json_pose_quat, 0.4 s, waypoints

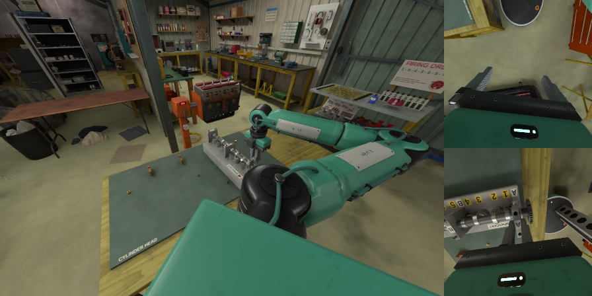R 162 -606 204, -3 1 -100, -86 51 3, 13. L 378 296 573, -1 0 -100, -57 82 1, 110. Base. Head -66 38. Camera 88 -79 662, 32 -71 -62, -91 -41 0
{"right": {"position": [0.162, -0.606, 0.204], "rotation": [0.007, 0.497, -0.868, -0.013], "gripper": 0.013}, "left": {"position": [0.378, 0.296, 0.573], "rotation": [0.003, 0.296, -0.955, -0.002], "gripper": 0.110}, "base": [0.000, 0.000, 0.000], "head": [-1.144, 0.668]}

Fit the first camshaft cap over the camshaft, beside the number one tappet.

{"right": {"position": [0.161, -0.607, 0.193], "rotation": [0.007, 0.497, -0.868, -0.012], "gripper": 0.000}, "left": {"position": [0.377, 0.297, 0.573]}, "head": [-1.142, 0.668]}
